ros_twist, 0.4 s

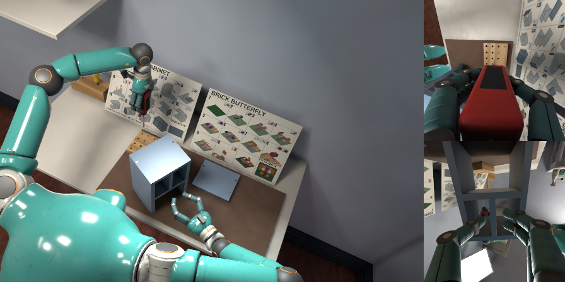R 321 -163 165, 46 89 -1, -89 46 0, 30, tips 0 -24 145, 12 22 146, -12 23 146. L 549 115 305, -4 0 -100, 100 -5 -4, 35, tips 0 25 144, 12 -27 146, -12 -27 146. Base. Camera -190 -337 1284, 58 12 -80, 38 -91 13

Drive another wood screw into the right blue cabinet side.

right_twist: {linear: {x: 0.000, y: 0.000, z: 0.000}, angular: {x: 0.00, y: 0.00, z: 0.00}}
right_gripper: {position: 0.030}
right_thumb: {thumb_x: 0.000, thumb_y: 0.000, thumb_z: 0.000}
right_index: {index_x: 0.000, index_y: 0.000, index_z: 0.000}
right_middle: {middle_x: 0.000, middle_y: 0.000, middle_z: 0.000}
left_twist: {linear: {x: 0.036, y: 0.016, z: -0.166}, angular: {x: 0.00, y: 0.00, z: 0.00}}
left_gripper: {position: 0.020}
left_thumb: {thumb_x: 0.000, thumb_y: 0.000, thumb_z: 0.000}
left_index: {index_x: 0.000, index_y: 0.000, index_z: 0.000}
left_middle: {middle_x: 0.000, middle_y: 0.000, middle_z: 0.000}
cmd_vel: {linear: {x: 0.000, y: 0.000}, angular: {z: 0.000}}
